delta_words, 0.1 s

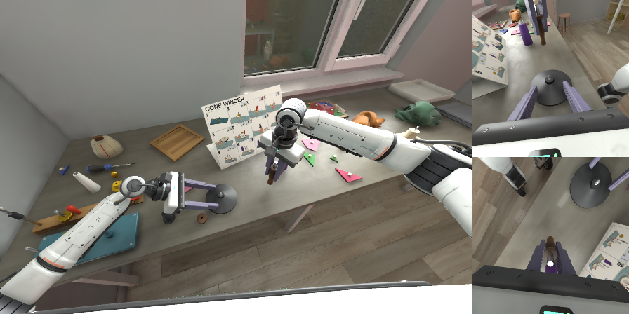R 136 480 336, 0 100 1, -70 -1 71, 27. L -86 541 277, 80 58 18, 22 0 -98, 67. Base. Camera 1351, 0 75 66, 100 0 0

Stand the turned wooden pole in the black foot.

R left 33 up 22 near 9 ccw 8 close 26 L right 1 down 7 near 1 tipleft 1 close 1 B500500500
